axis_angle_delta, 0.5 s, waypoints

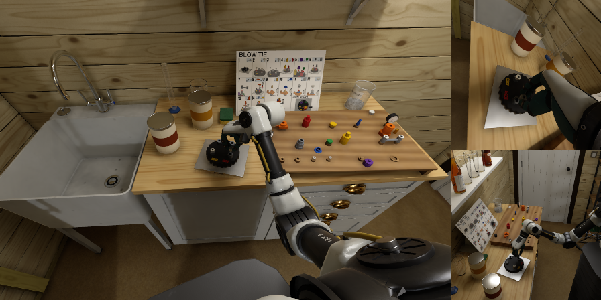R 529 -234 998, 2 4 -100, 82 57 4, 9, tips 15 35 124, 23 59 125, 7 58 125, -10 42 57, -22 42 52. Base. Head -21 48. Camera 66 -32 1548, 62 -24 -75, -36 -93 0

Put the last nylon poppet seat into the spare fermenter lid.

position: -0.2 0.0 -1.4; rotation: 0.07 -0.99 -0.15 0.1; gripper: 0.0; thumb: 0.0 0.7 -0.2; index: 0.0 -0.2 -0.1; middle: 0.0 -0.4 -0.1; ring: 0.0 0.0 0.0; little: 0.1 -0.1 0.0
base: 0.0 0.0 0.0
